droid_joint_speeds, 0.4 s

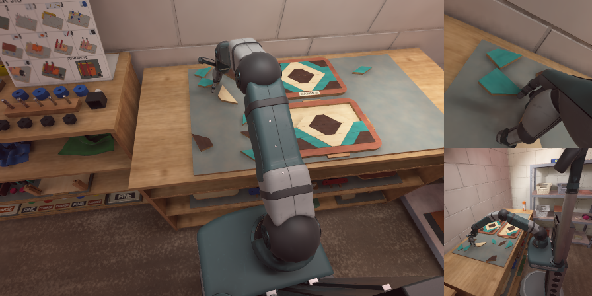R joints 1 56 64 33 27, 774 21 48, -11 28 -95, 90 -38 -22, 45, tips 15 5 125, 15 88 125, 6 43 75. Torso joints 620. Base. Head -13 57. Camera 9 158 712, 53 -12 -84, -22 -98 0

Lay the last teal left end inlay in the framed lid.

[-0.05, -0.11, 0.18, -0.44, 0.40, 0.52, 0.000, 0.000, 0.000, 0.000, 0.000, 0.000, 0.000, 0.000, 0.000, 0.000, 0.000, 0.000, 0.000, 0.00, 0.00]
